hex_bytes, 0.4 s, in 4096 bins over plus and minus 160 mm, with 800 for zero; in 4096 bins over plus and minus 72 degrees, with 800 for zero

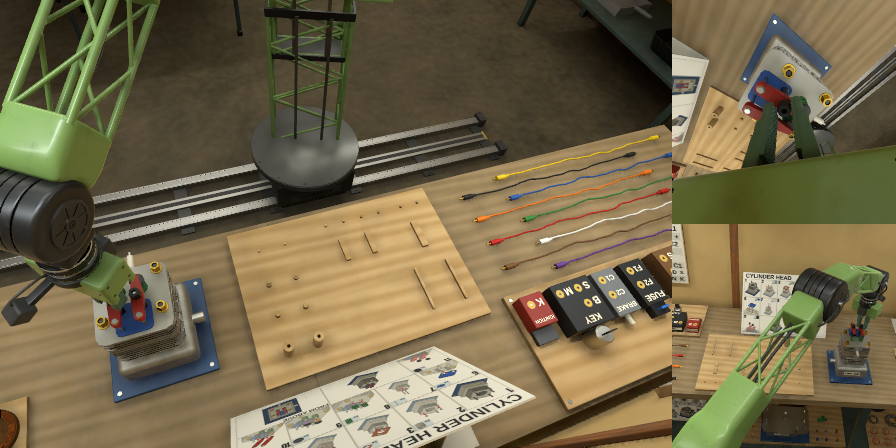R -280 632 240, 0 100 0, -94 0 34, 19. Base. Camera 864, 8 85 53, 100 -9 0

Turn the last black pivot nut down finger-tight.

8037FE809802801405D0B800800800
